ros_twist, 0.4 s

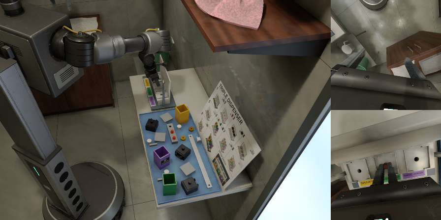R 570 -284 909, 20 -22 -96, -76 -65 0, 11. L 540 330 1261, 0 0 -100, 0 100 0, 110. Camera -493 -888 1941, 62 32 -72, 47 -88 1

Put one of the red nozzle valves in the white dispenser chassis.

right_twist: {linear: {x: 0.000, y: 0.000, z: 0.002}, angular: {x: 0.00, y: 0.00, z: 0.00}}
right_gripper: {position: 0.026}
left_twist: {linear: {x: 0.000, y: 0.000, z: 0.000}, angular: {x: 0.00, y: 0.00, z: 0.00}}
left_gripper: {position: 0.110}
